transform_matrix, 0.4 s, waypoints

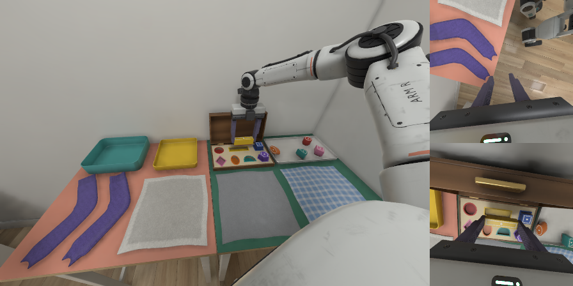R 526 -427 866, -1 0 -100, -43 -90 1, 89. L 400 300 934, 0 0 -100, -100 0 0, 44. Base. Head -31 39. Camera 144 -43 1274, 66 -40 -64, -51 -86 0
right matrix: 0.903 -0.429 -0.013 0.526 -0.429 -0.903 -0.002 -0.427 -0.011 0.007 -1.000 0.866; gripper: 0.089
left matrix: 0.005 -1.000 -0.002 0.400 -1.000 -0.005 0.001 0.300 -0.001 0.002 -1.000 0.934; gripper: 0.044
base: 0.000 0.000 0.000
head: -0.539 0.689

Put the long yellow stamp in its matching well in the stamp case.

right matrix: 0.903 -0.429 -0.003 0.536 -0.429 -0.903 0.002 -0.419 -0.003 0.000 -1.000 0.842; gripper: 0.079
left matrix: 0.005 -1.000 -0.002 0.400 -1.000 -0.005 -0.001 0.300 0.000 0.002 -1.000 0.934
